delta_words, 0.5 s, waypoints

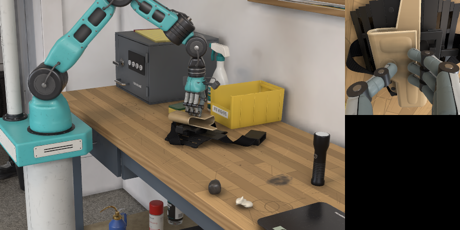R 89 576 1877, 3 100 -1, -61 1 -80, 13, tips 0 -15 121, 19 14 123, 0 13 123, -19 13 122. Camera 667, 0 30 95, 100 -1 0

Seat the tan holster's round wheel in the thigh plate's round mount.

R down 17 tipaway 0 open 6t500497503i500500500m500503502r500501502
